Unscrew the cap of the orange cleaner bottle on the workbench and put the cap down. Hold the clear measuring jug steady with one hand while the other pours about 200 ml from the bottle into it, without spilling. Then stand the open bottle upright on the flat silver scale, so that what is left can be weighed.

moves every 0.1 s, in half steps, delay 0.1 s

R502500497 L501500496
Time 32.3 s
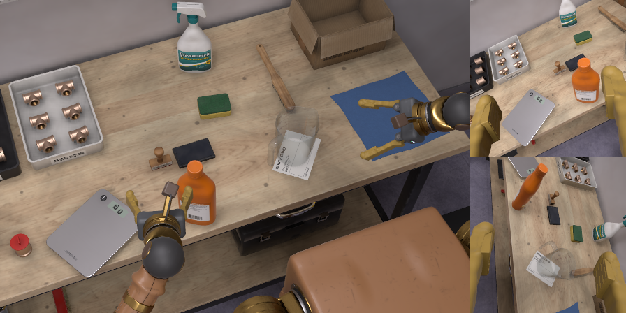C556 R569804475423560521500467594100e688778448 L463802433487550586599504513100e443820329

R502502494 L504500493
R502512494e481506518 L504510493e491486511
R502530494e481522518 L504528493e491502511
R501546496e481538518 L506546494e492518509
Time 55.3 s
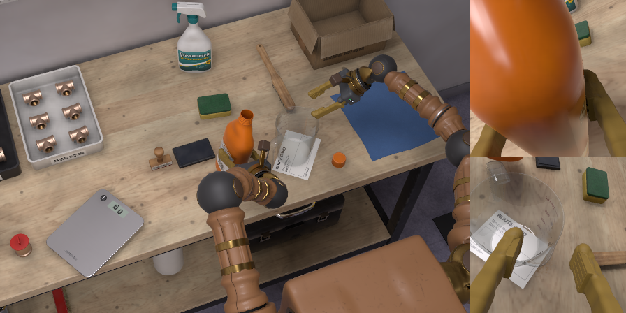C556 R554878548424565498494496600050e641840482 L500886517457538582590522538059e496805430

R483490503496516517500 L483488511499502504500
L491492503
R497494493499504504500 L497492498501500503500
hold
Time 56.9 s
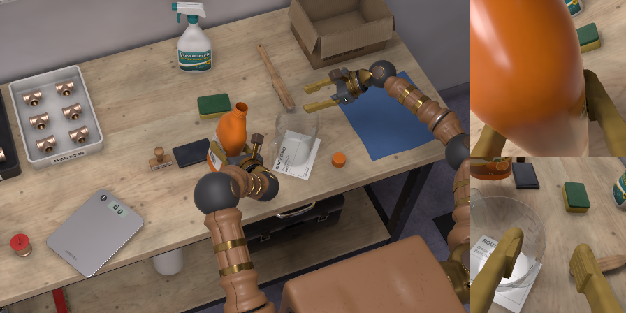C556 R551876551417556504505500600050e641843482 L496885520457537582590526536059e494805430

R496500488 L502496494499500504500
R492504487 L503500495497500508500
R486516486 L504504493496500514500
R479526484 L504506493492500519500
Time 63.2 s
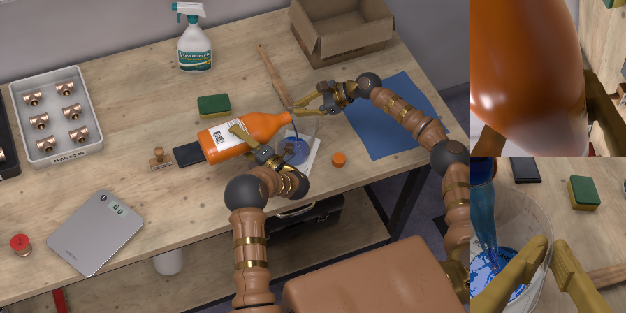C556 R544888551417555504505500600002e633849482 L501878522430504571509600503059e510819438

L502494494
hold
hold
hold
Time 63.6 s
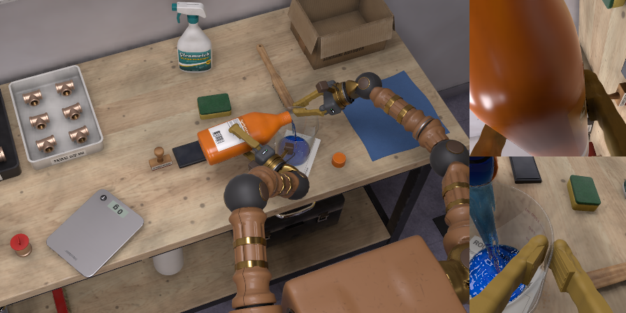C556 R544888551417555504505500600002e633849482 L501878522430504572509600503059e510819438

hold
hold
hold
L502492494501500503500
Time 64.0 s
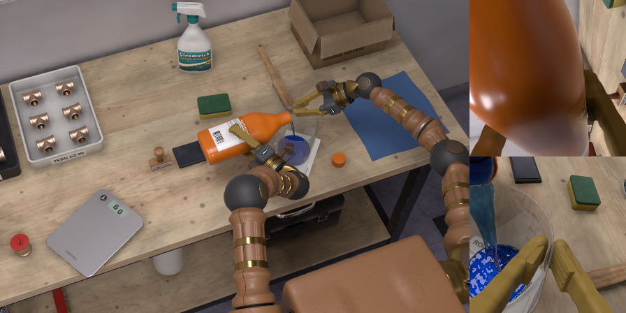C556 R544888551417555504505500600002e633849482 L501878522430504572509600503059e510819438

L502490494
hold
hold
R496492481
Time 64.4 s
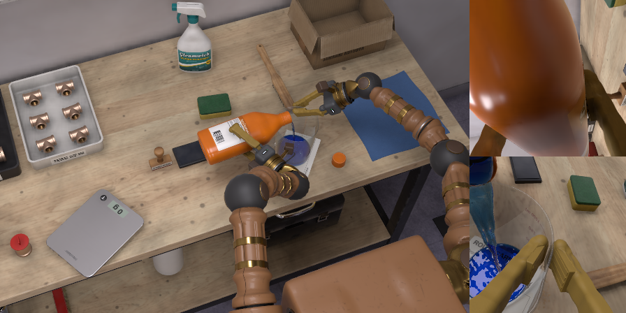C556 R544888551417555504505500600002e633849482 L501877522430503572508600503059e510819438

hold
hold
hold
hold
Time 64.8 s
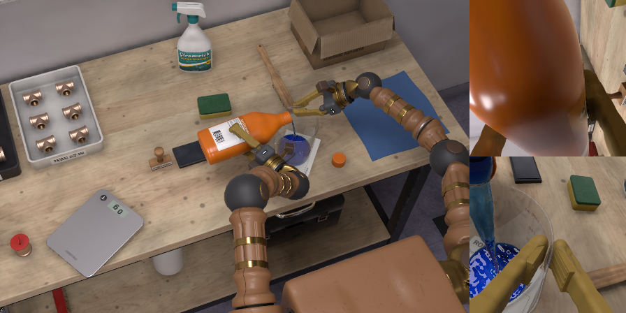C556 R544888551417555504505501600002e633849482 L501877522430503572508600503059e510819438

hold
hold
hold
hold
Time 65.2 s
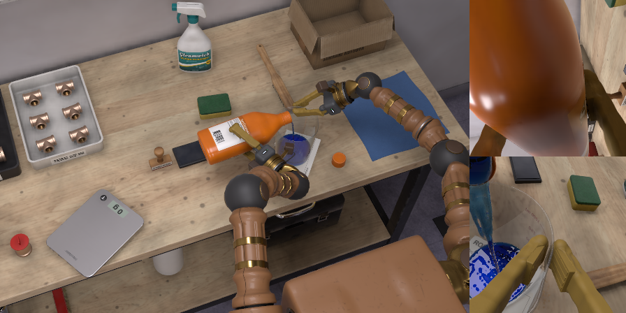C556 R544888551417555504505501600002e633849482 L501877522430503572508600503059e510819438

hold
L501492496499498504500
L501488496498498506500
hold
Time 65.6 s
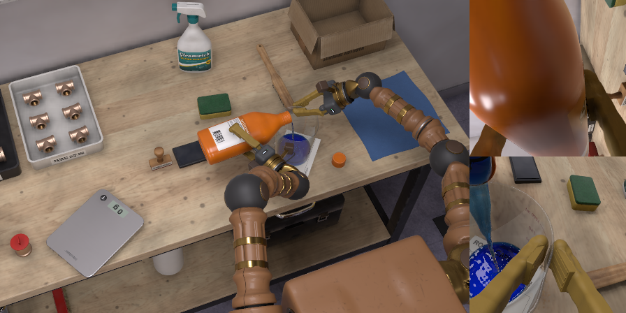C556 R544888551417555504505500600002e633849482 L501877522430503571507600503059e510819438

hold
L502500494503500495500
L502510494506500487500
L503518495508500477500
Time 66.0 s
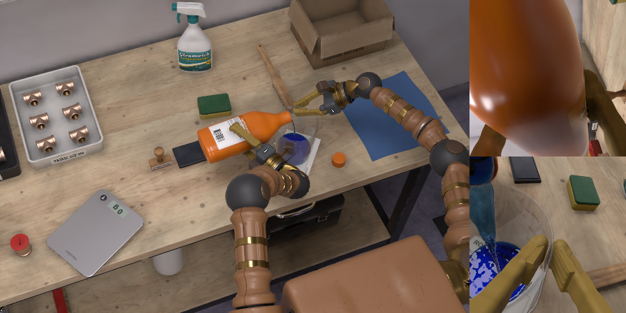C556 R544888551417555504505500600002e633849482 L501876522430502571506600503059e510819438

R495492478 L503520495514500468500
L507520497514500464500
L509518497516500461500
L509518497515500462500
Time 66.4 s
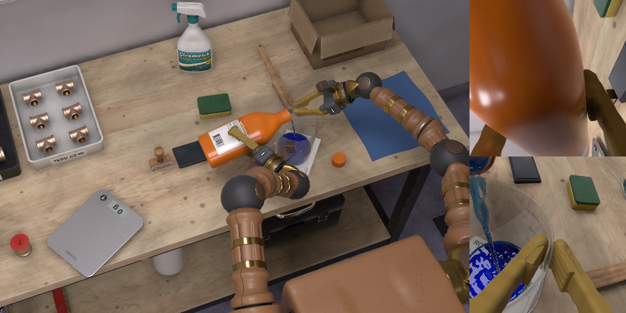C556 R544888551417555504505500600002e633849482 L502880522431509571522597509059e507820438

L508518496516500465500
L500520493513500470500
L497518493511500476500
L496510492507500486500
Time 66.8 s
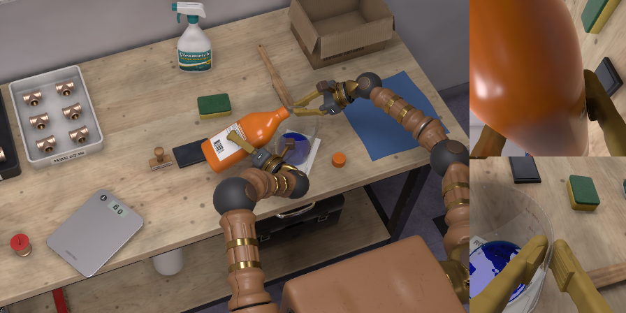C556 R544888551417555504505500600002e633849482 L503884522434518573543589517059e503822437

hold
L500498493501500498500
L502496494
hold
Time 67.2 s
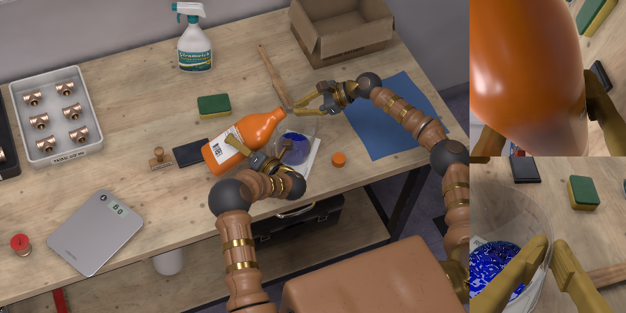C556 R544888551417555504505500600002e633849482 L502886522435520573549585520059e501823437

hold
hold
hold
hold
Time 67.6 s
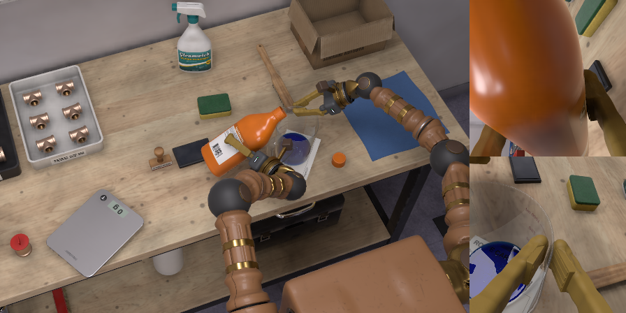C556 R544888551417555504505500600002e633849482 L502886522435521573549585520059e501823437

hold
hold
hold
hold
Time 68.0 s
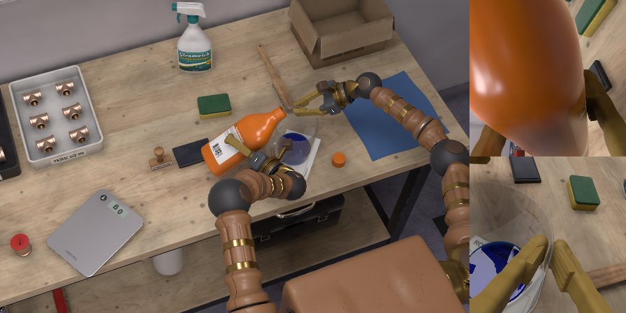C556 R544888551417555504505500600002e633849482 L502886522435521573549585520059e501823437

hold
L505486496497500508500
L508478496495500516500
L508472496490500527500
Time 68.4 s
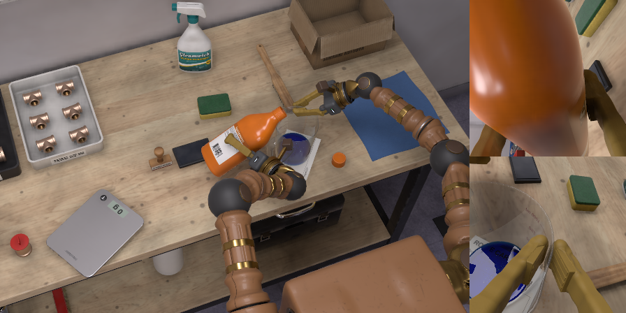C556 R544888551417555504505500600002e633849482 L502886522435520573549585519059e501823437

L502470494488500533500
L497472493486500539500
L493472493486500539500
L494474491486500536500
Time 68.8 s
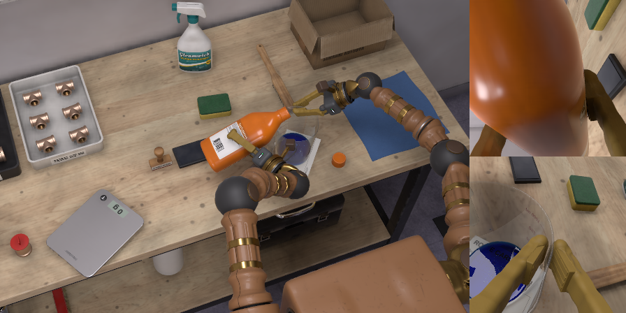C556 R544888551417555504505500600002e633849482 L502882522432514572533593513059e505821438

L496474492488500533500
L498476492488500528500
L500478493493500522500
L500480493495498516500
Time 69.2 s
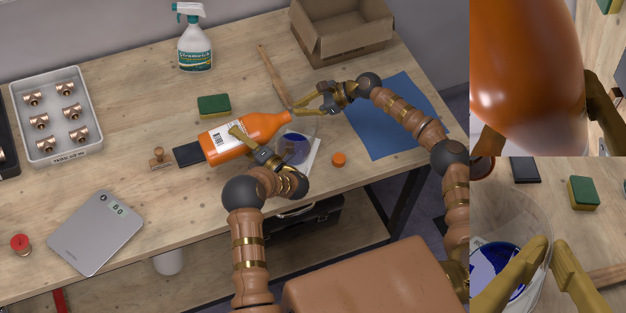C556 R544888551417555504505500600002e633849482 L502879522431505572513599506059e509820438

L502484494496500509500
L503488495498500506500
L501490496
hold
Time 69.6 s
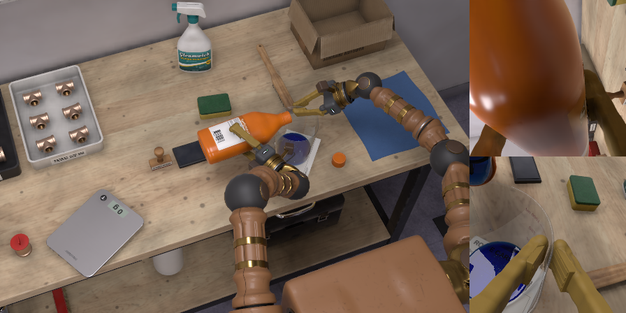C556 R544888551417555504505500600002e633849482 L501877522430502571506600503059e510819438

L501496496
L502504494503500492500
L502512494505500484500
L502516494509500475500
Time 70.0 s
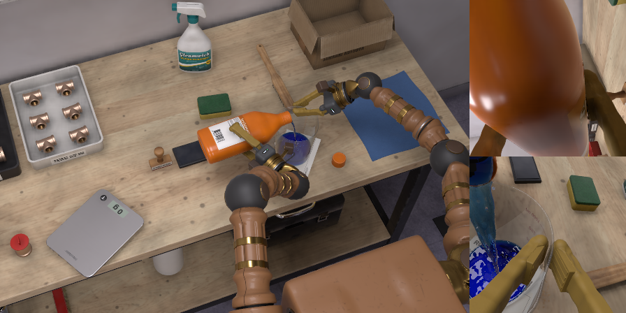C556 R544888551417555504505500600002e633849482 L501877522430502572506600503059e510819438

L503518495513500470500
L507518497515498467500
L509518497516498465500
L511518498514500464500
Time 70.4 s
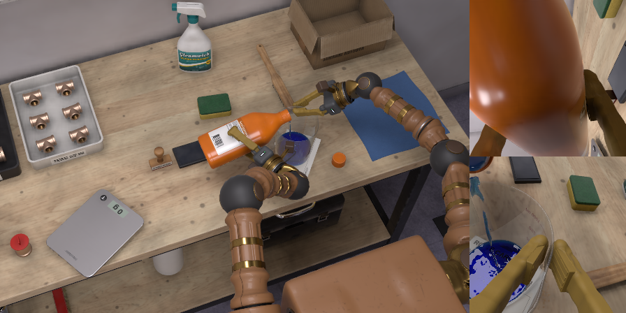C556 R544888551417555504505500600002e633849482 L502880522431509572523597509059e507820438

L508518496514500464500
L502518494514500468500
L496518492511500476500
L494512491507500486500
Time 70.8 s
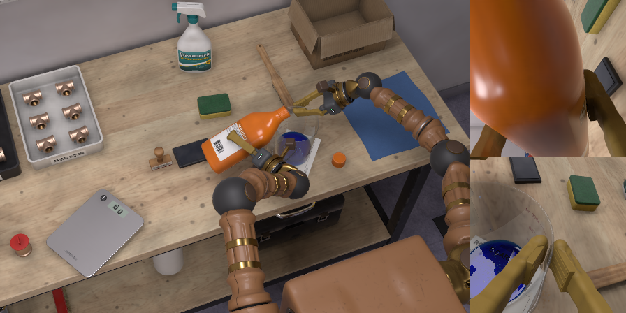C556 R544888551417555504505500600002e633849482 L503884522434518573543588517059e503822437

hold
hold
hold
hold
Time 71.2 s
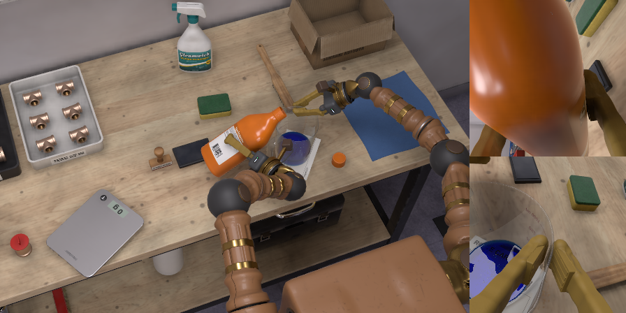C556 R544888551417555504505500600002e633849482 L502886522435520573549585520059e501823437

hold
hold
hold
hold
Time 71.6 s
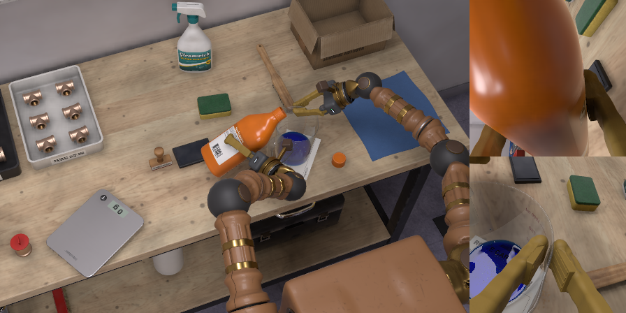C556 R544888551417555504505500600002e633849482 L502886522435520573549585520059e501823437

hold
hold
hold
hold
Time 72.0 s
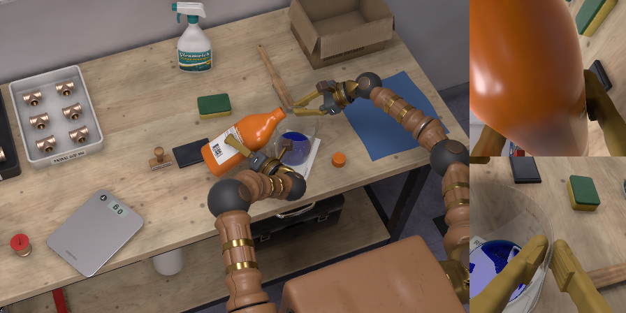C556 R544888551417555504505500600002e633849482 L502886522435520573549585520059e501823437

hold
hold
L495494489500500500500
L488492482501500498500
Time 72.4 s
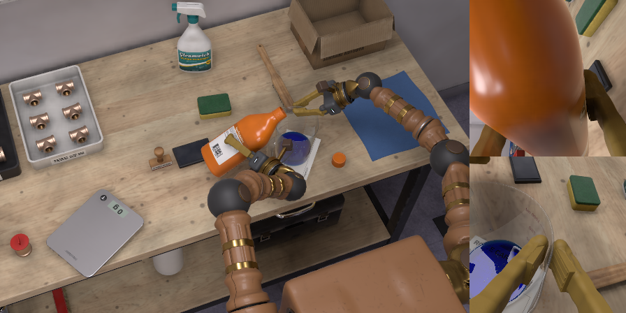C556 R544888551417555504505500600002e633849482 L502886522435520573549585520059e501823437

L472488467504498493500
L456486454508496491500
L440482439510494488500
R495492478501498498539 L428480428510492485500
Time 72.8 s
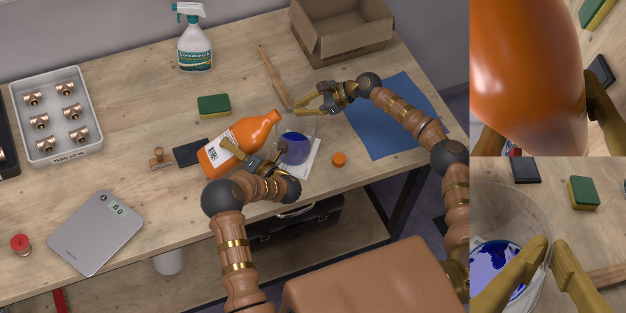C556 R544888551417555504505500600002e633849482 L498885518435521573552583522059e496820435

L417480422512490482500
L412480418512490482500
L409482416513490480500
R498494482 L406482417514490478500
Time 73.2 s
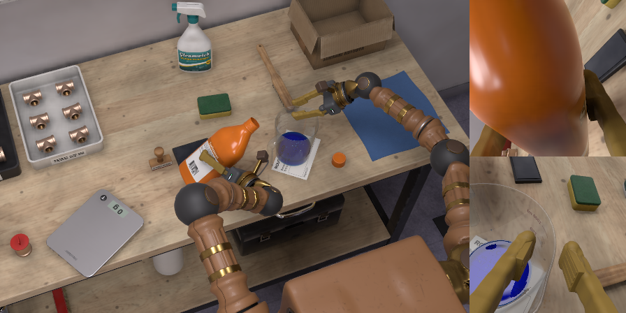C556 R543888551417556504505500600036e634849482 L485883506435523572559575529059e482815428

L404482417515490477500
L402482416515490477500e416494428
R499486480 L402486419515488477500e421498424
R505476482502498501500 L405486423517488475500e425500417
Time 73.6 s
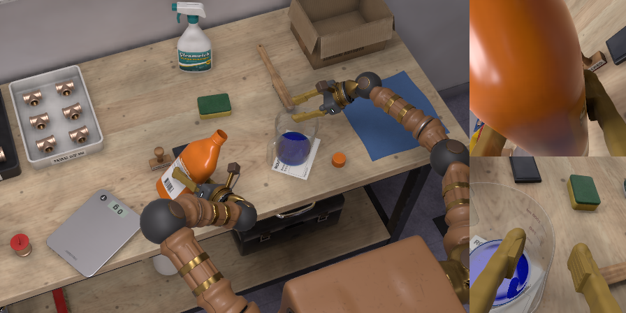C556 R544888551417556504505500600045e633849482 L468881493435527571568563539059e465811416

R518458483 L404488427518488473500
R530444484 L403490429519488472500
R542432484500500500500 L401492432520488473500
R552428486 L399494436521486471500
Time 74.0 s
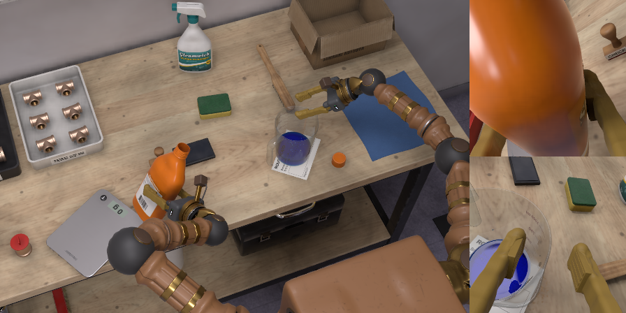C556 R546883551417556505506500600045e637847482 L451879481435531569574547549059e451810398

R564430487 L399498443521486468500
R569436486 L400502448521486468500
R569446483 L403504455521486468500
R565456485 L406508462520486470500
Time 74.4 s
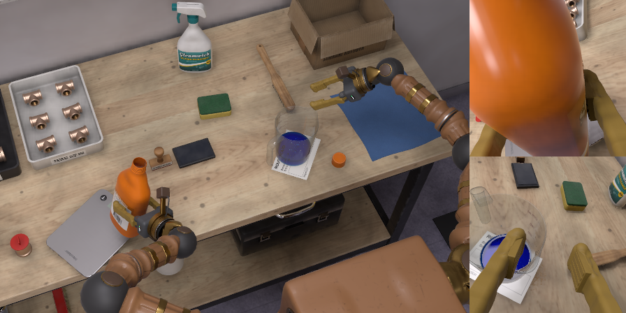C556 R556872551417556505506500600045e646841481 L434880472436534568577525559059e441816376

R553468489 L405512473518488473500
R539478492 L408518483514490478500
R522488493 L417524491510494485500
L433530496506496492500
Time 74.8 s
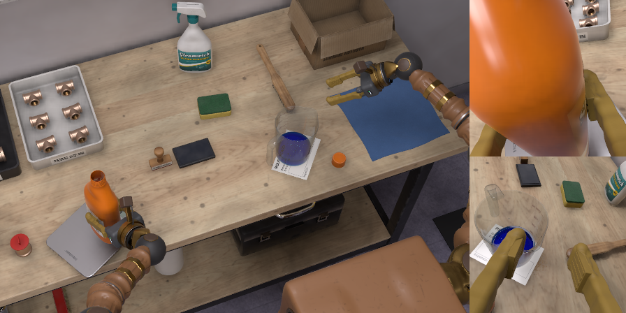C556 R565866549417556505506500600045e653839479 L417883468437538568575505566059e437823363

L456534497
L475534498
L492528497
L499522497
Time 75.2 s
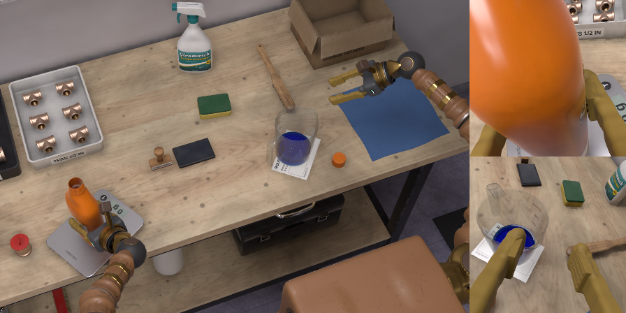C556 R566866550417556504505500600045e654839479 L407889468437539568573501568059e437826363

L502514497
L503508495
hold
hold
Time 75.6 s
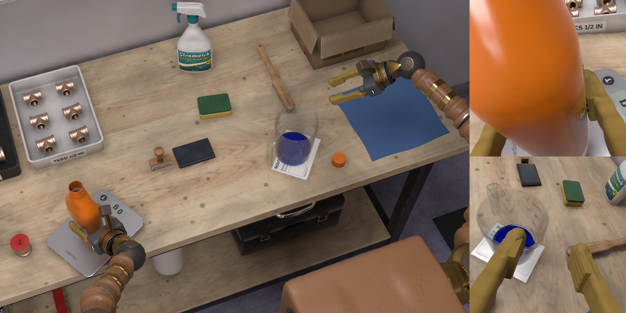C556 R566866550417556504505500600045e654839479 L407893468437539568574501568059e437827365

hold
hold
hold
R503500495
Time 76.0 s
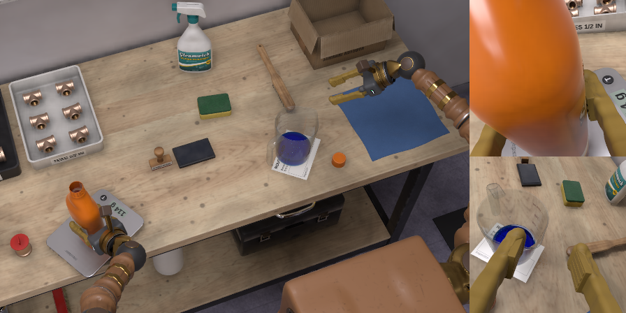C556 R566866550417556504505500600045e654839479 L407893468437539568574501568059e437828365

hold
hold
hold
L501496496500500500540
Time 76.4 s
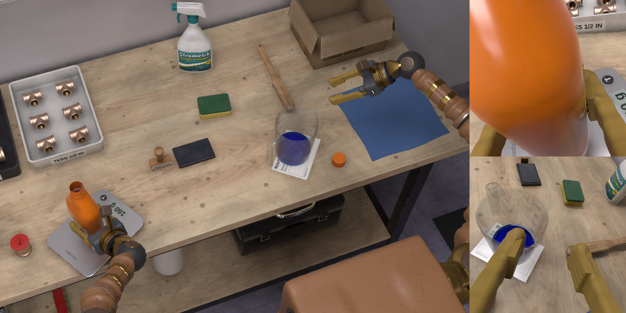C556 R566866550417556504505500600045e654839479 L407893468437539568574501568059e437828365

hold
hold
hold
hold
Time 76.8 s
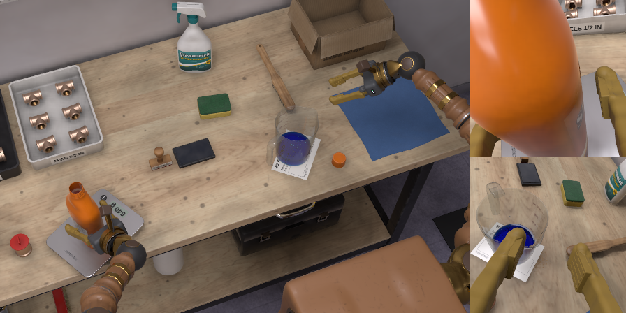C556 R567866550417556504505500600045e654839479 L407893468437538568574501568100e437828365

hold
L501498491
L506496487
L513492480
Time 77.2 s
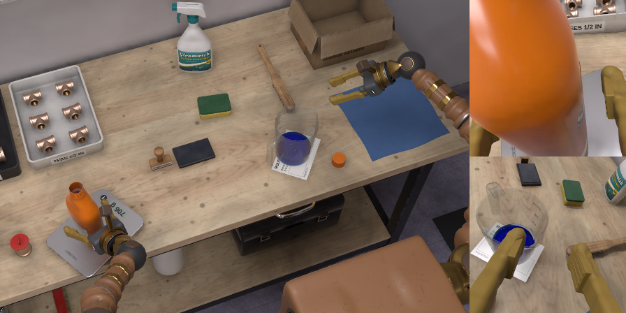C556 R567866550417556504505500600045e654839479 L407893468437539568574501568100e437828365

L525486466
L536480452
L550472439
L558466430
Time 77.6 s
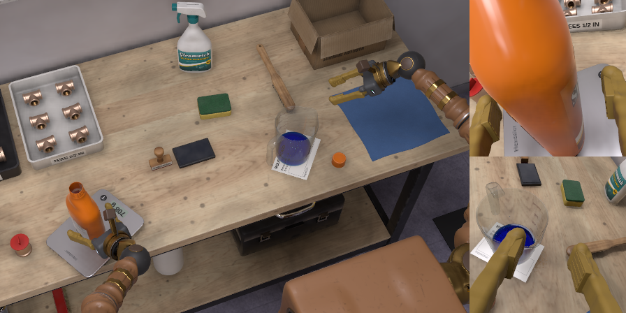C556 R567866550417556504505500600045e654839479 L411892464437539568574501568100e436828360

L560462424500500500500
L561460423
L556462426
L547464435
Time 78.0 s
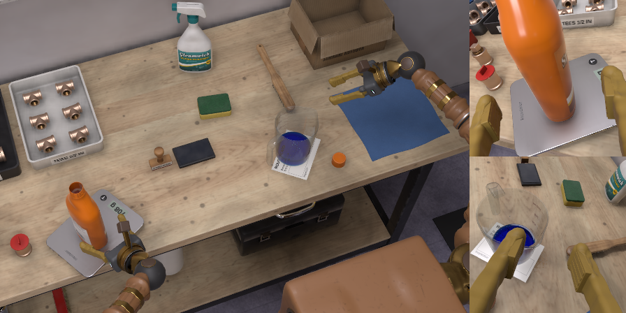C556 R567866550417556504505500600045e654839479 L421886453438539568574501567100e437834345

L535472451
L524480463
L513488477
hold
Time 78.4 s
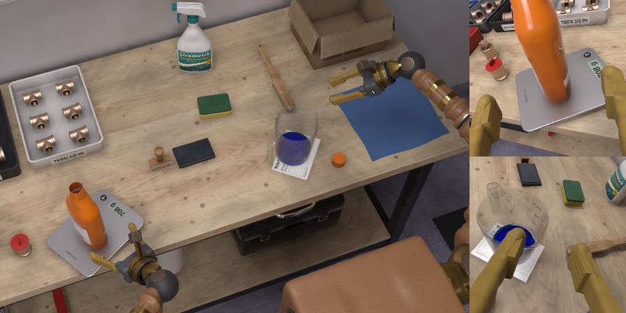C556 R567866550417556504505500600045e654839479 L428881445438539568574501568100e440844334

hold
hold
hold
hold
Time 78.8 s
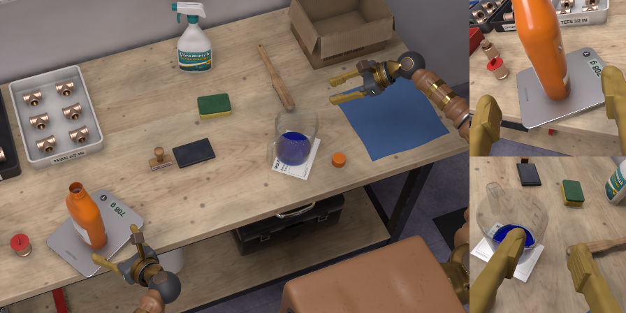C556 R567866550417556504505500600045e654839479 L429881444437539568574501568100e440845333

hold
L497498493
hold
hold
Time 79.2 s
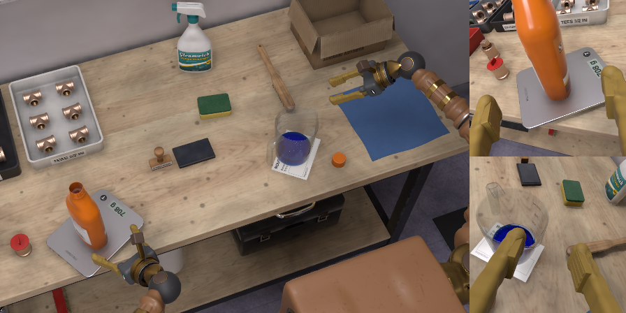C556 R567866550417556504505500600045e654839479 L429881444437539568574501568100e440845333

L498496492
hold
hold
hold
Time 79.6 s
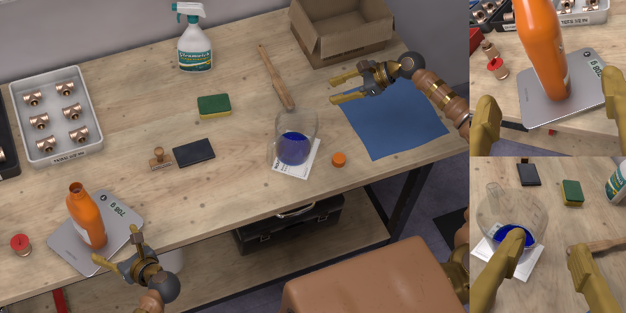C556 R567866550417556504505500600045e654839479 L429881444437539568574501568100e440845333

hold
hold
hold
hold
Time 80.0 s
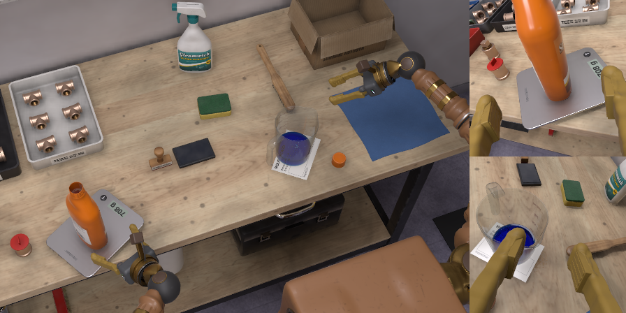C556 R567866550417556504505500600045e654839479 L429881444437539568574501568100e440845333

hold
hold
hold
hold
